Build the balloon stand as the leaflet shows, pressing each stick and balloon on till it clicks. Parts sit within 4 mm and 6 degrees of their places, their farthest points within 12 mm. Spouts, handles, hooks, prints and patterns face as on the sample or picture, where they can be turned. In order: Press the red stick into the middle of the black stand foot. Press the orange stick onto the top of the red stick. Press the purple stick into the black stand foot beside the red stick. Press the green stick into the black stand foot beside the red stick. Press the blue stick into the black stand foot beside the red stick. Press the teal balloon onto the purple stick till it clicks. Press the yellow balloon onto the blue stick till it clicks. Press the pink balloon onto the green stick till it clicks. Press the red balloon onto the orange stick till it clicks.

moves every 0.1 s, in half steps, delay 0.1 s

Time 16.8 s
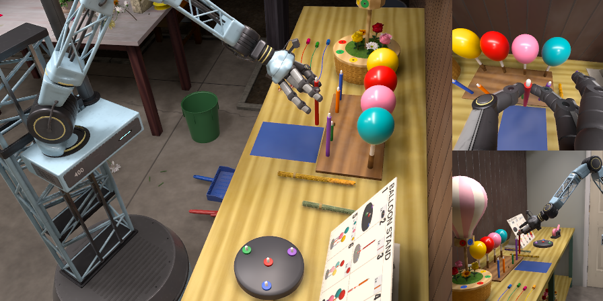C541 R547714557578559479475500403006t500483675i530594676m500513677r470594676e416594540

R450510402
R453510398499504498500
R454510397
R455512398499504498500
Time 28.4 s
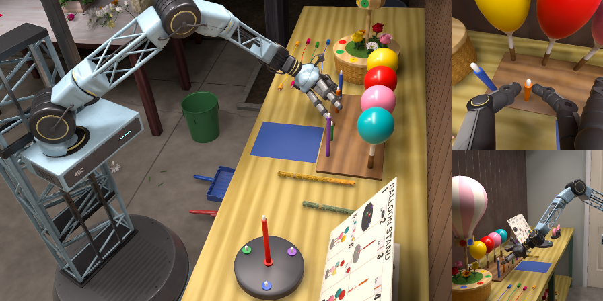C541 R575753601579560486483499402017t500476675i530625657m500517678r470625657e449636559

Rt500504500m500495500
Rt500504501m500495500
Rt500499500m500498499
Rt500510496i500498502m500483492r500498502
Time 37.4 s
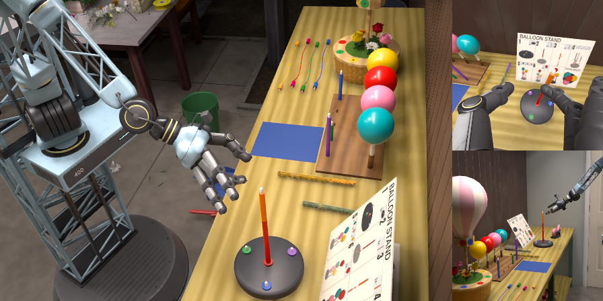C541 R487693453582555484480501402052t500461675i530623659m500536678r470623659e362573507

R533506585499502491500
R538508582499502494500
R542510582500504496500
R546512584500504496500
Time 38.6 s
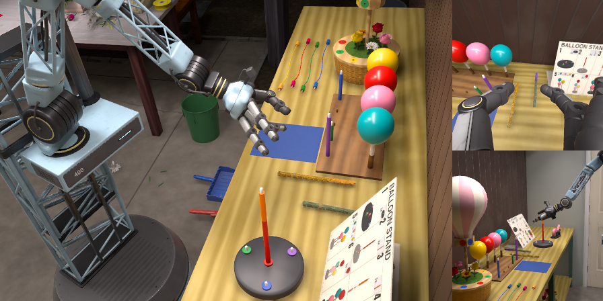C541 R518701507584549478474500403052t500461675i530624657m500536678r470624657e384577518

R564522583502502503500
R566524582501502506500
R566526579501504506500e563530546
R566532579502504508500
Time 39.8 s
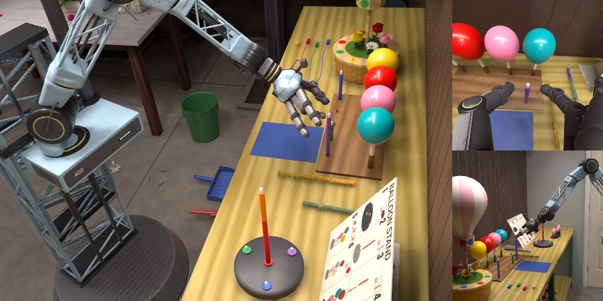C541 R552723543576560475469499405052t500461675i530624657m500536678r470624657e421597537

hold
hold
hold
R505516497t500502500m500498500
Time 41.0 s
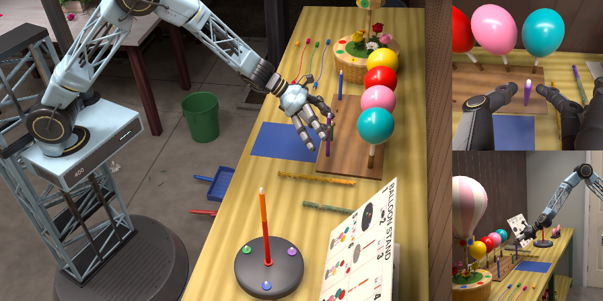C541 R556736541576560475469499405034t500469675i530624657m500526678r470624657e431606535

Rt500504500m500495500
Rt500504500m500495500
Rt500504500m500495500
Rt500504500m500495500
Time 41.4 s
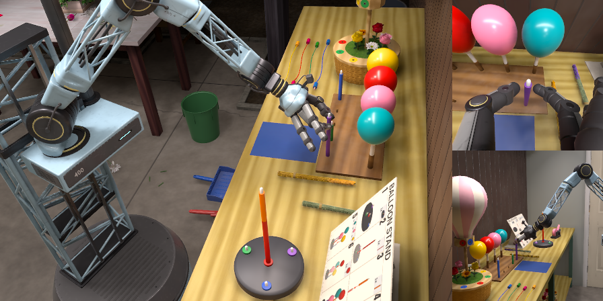C541 R556736541576560475469499405024t500473675i530624657m500520678r470624657e431606535

Rt500504500m500495500
Rt500504500m500495500
Rt500504500m500495500
Rt500504500m500495500
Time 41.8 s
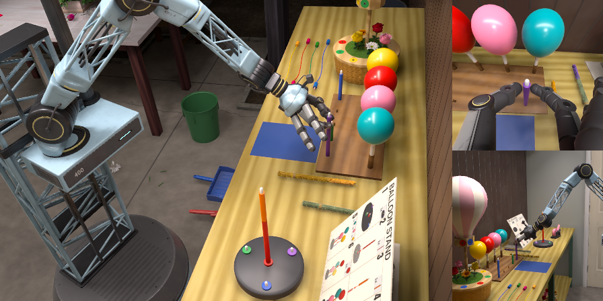C541 R556736541576560475469499405014t500477675i530624657m500515678r470624657e431606535

Rt500504500m500495500
Rt500504498i500499501m500491496r500499501
Rt500515494i500494505m500475487r500494505
R500498500t500525488i500493506m500462476r500493506
R500482500t500528486i500492506m500460474r500492506
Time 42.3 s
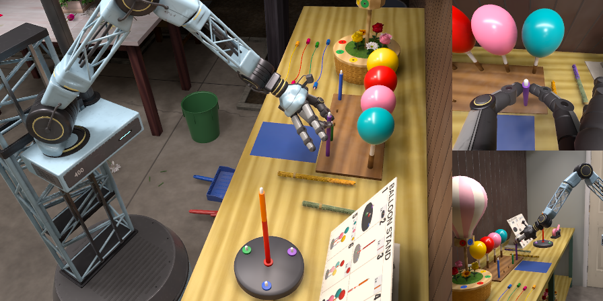C541 R556736541576560475469499405008t500479675i530623658m500511678r470623658e431606535

R499464498t500528486i500492506r500492506
R497448495500504500500i500492506m500460475r500492506
R492442486500510500500i500492505r500492505
R485436467500520500500i500492505r500492505
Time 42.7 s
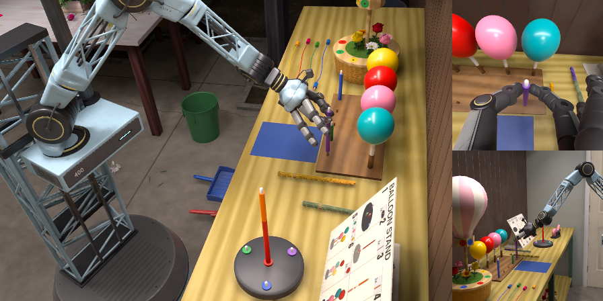C541 R556729540576560475468500405006t500481675i530613666m500511677r470613666e427603536

R476436444500528500500i500492505r500492505
R471446429500534500500i500492505r500492505
R466462420500538500500i500492505r500492505
R465478414500540500500
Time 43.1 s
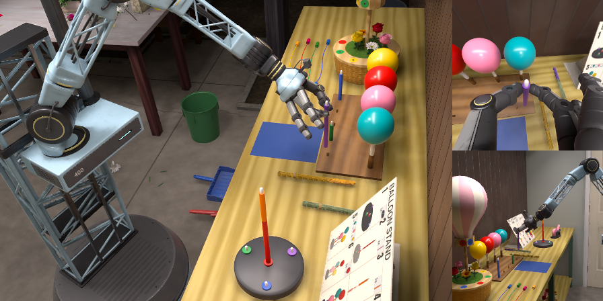C541 R551716530570560462452500412006t500481675i530603672m500511677r470603672e419596537

R463486410500540500500
R462494406500538500500
R461498404498538501500
R461504400498538501500e509508492
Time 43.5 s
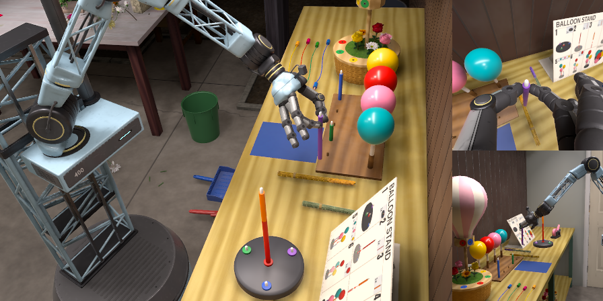C541 R543713511557560444430501429006t500481675i530598676m500511677r470598676e418595534

R463508399500538500500e513510490
R461510400500538500500
R460512398498538501500
R462514402498538501500
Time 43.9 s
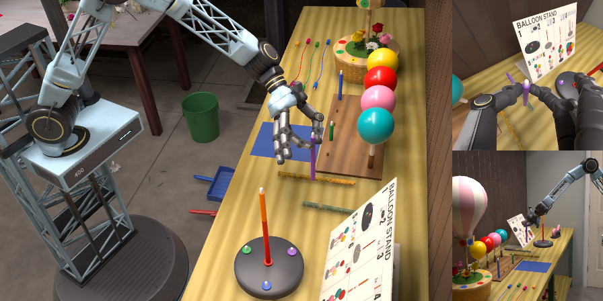C541 R534714487538560430412501453006t500481675i530598676m500511677r470598676e421597530

R463514403500538500500
R464512405499538498500
R463514408500538500500
R467514410500538500500
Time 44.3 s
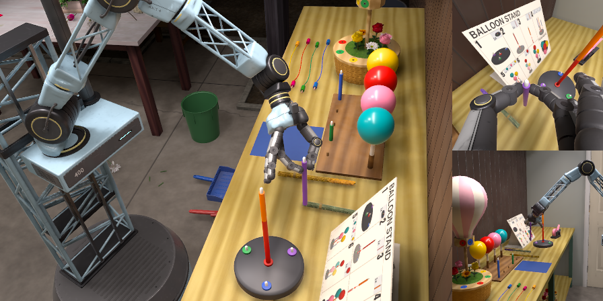C541 R526717468520560422403501476006t500481675i530598676m500511677r470598676e424600526

R467512410500538500500
R466512408500534500500
R466510413500530500500e522524470
R472508430498522501500
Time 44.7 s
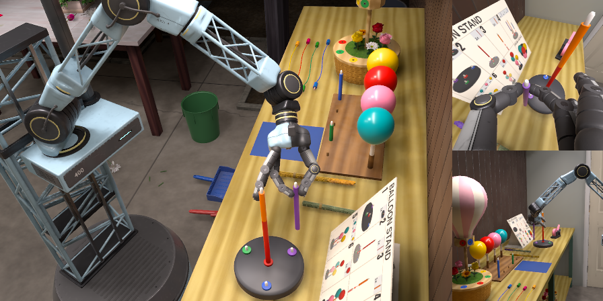C541 R519720449498560420400501503006t500481675i530598676m500511677r470598676e430606518

R481504453498512501500
R491502477
hold
hold
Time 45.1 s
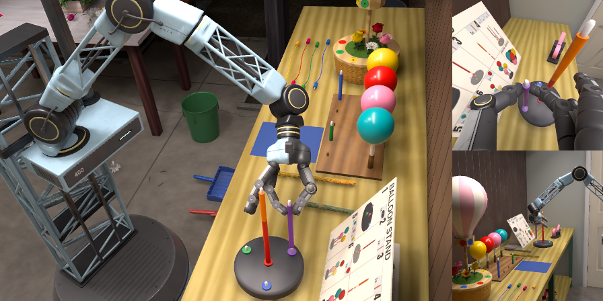C541 R514721438489560421401500514006t500481675i530598676m500511677r470598676e432608514

R500500500
R499500498
hold
R501502502
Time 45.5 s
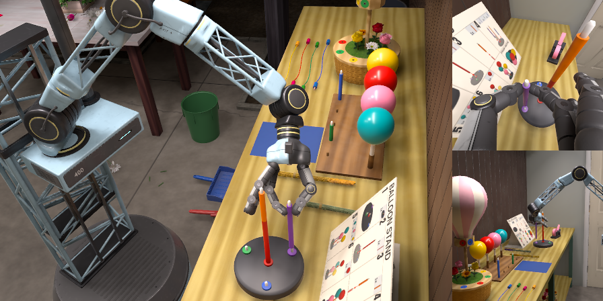C541 R514721438490560420401500513006t500481675i530598676m500511677r470598676e432608514

R501510506502500499500
R502518511
R501522509
R500522504501500502500
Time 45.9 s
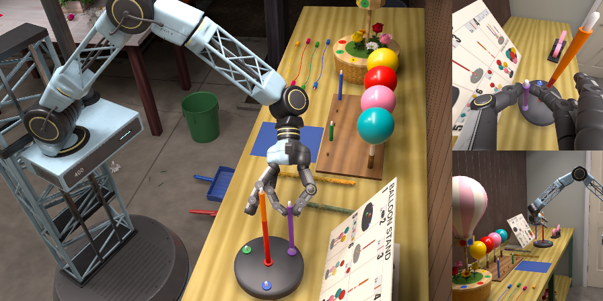C541 R514723439490560421401501513006t500481675i530598676m500511677r470598676e433609514

R500520500
R500520500
R501520502
R500520500
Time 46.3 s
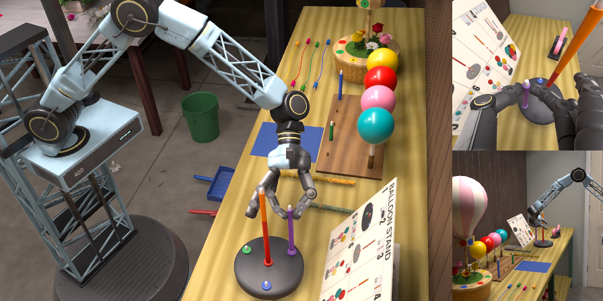C541 R514728440489560421401500513006t500481674i530598676m500511677r470598676e435612514

R500522500
R500528500
R500532500
R499530498
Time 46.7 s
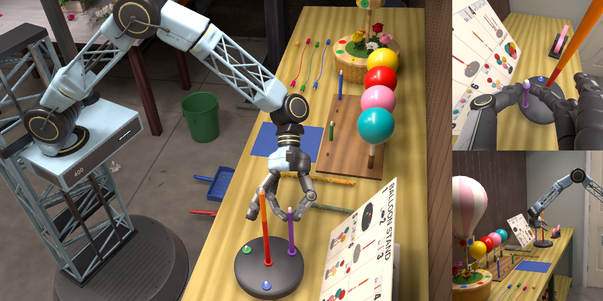C541 R515730440490560421401500513006t500481674i530598676m500511677r470598676e436613514

R499532498
hold
hold
R497516499t500514495m500478490
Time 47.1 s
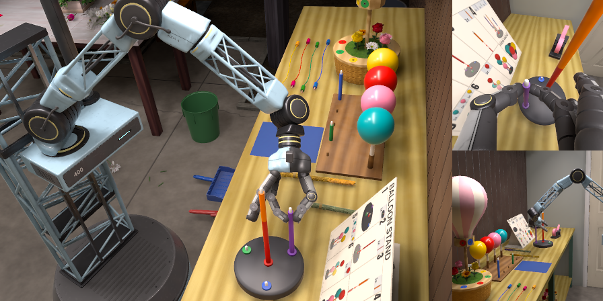C541 R515730440490560420401501513006t500481674i530598676m500511677r470598676e437613514

R497506499t500500501m500499500
R498504497t500499500m500500501
Rm500500499
Rt500500499m500500499
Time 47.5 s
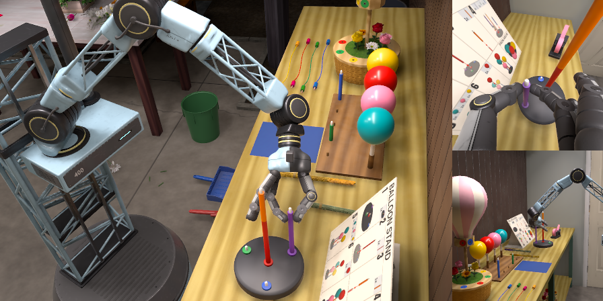C541 R515730440489560421401500513010t500479675i530598676m500513678r470598676e436613514

Rt500500499m500500499
Rt500495500i500502499m500504500r500502499
R499498503t500489500i500514492m500514500r500514492
R502490515t500484501i500515491m500518500r500515491
R504478530t500485501i500514491m500516501r500514491
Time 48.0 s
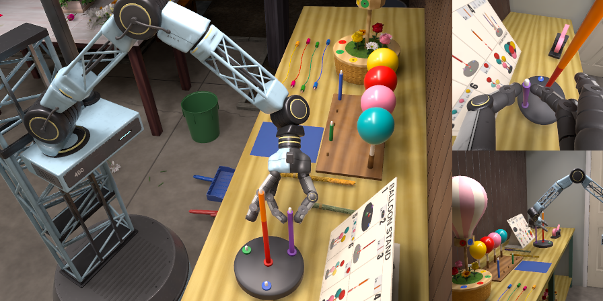C541 R515731440489560421401500513019t500475675i530602674m500518677r470602674e436613514

R507470547500496500500t500488501i500510493m500512501r500510493
R507468559500490500500t500494501i500509493r500509493
R510470575497480499500i500506495r500509492
R517476590497470499500t500501500i500505496r500505496e470466551
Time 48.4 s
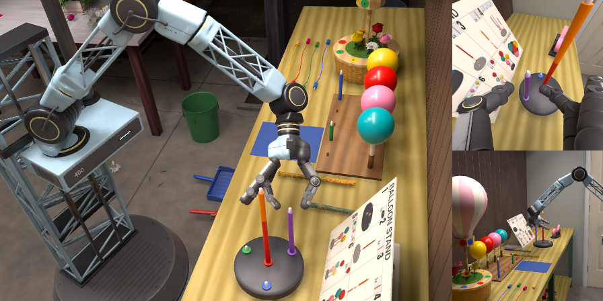C541 R516725449492561421400500510051t500460676i530617663m500535678r470617663e433609518

R520482595496464500500i500505496r500505496
R520488591496464500500t500502500i500505496r500505496
R518496587497464499500r500503497
R520498588500464500500
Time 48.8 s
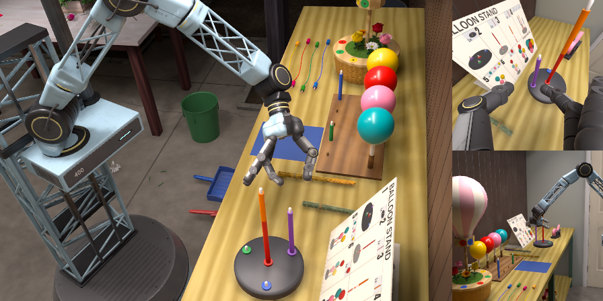C541 R521721471514558420402500482052t500461676i530623658m500536678r470623658e425601529

R522500592498462501500
R524502591497462499500
R524506595499464498500
R525506597499464498500
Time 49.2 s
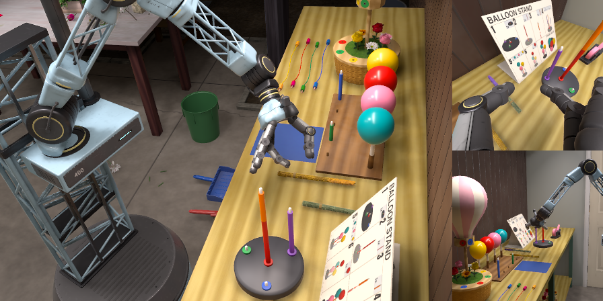C541 R526721488533557425409499459051t500461676i530624657m500536678r470624657e422598534

R527508600500464500500
R529510599500464500500
R532512600502464499500
R533514597502462499500
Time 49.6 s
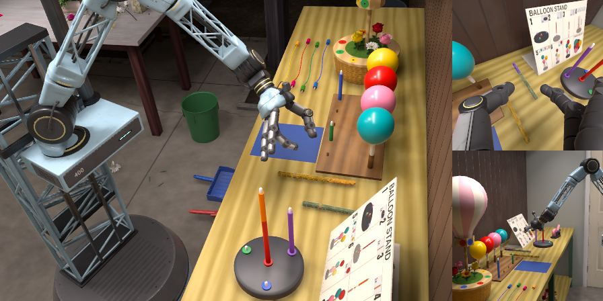C541 R532722509552556436422499437051t500462676i530625657m500536678r470625657e420597539

R532516593501462502500e502502520
R532518588501462502500
R533520585501462502500
R534522580503462501500
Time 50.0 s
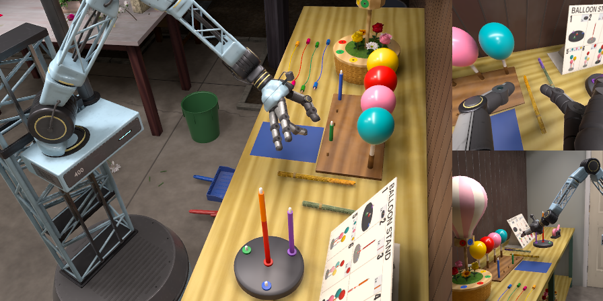C541 R539726530567557452442499418051t500462676i530625657m500536678r470625657e421597543

R535524574503462501500
R535528570501462502500
R536534567501462502500
R538540563501462502500
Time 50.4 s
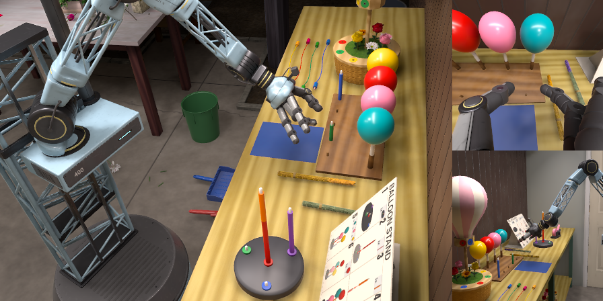C541 R546731547576559472466499406051t500462676i530625657m500536678r470625657e424601543

R541552552501464502500
R542560543504468502500
R533556524503478501500
R521542508500488500500
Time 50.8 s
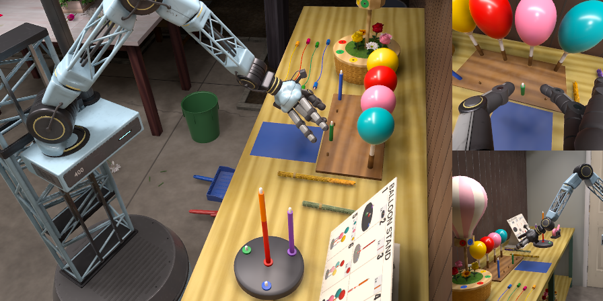C541 R556744560579561494493499400051t500462676i530625657m500536678r470625657e435611537

R511522503502494499500
hold
hold
hold
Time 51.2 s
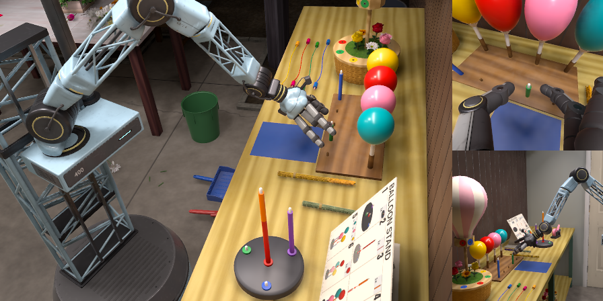C541 R558748561580560497497500400051t500462676i530625657m500536678r470625657e438614534

R505516497t500502500m500498500
R510534494t500505500m500495500
R516546495
R517546497t500505500m500495500
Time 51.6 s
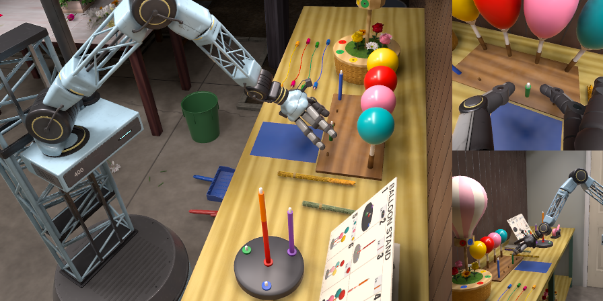C541 R559751561580560497497500400048t500463676i530625657m500534678r470625657e440616534

R514540496t500505500m500495500
R510532497t500505500m500495500
R506516499t500505500m500495500
Rt500505500m500495500
